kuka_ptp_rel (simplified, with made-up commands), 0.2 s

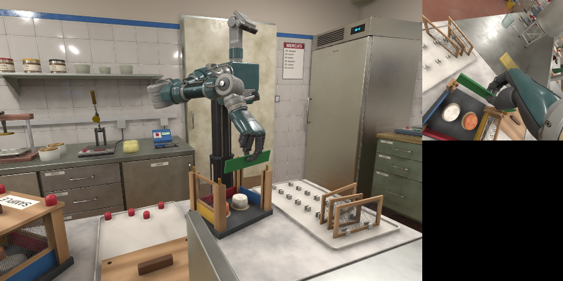R joints 44 68 -45 98 64 -67 22, 548 -362 228, -14 -2 -99, 99 4 -14, 1, tips 15 39 124, 24 55 125, 7 55 125, -10 42 56, -22 41 51. Torso joints 891. Base. Camera 1026 -808 406, -82 53 -19, 55 84 -2

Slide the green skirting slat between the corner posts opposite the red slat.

PTP_REL {A1 -1.41, A2 0.43, A3 -0.16, A4 -0.55, A5 -0.03, A6 1.82, A7 -0.50}
GRIP(0.0)
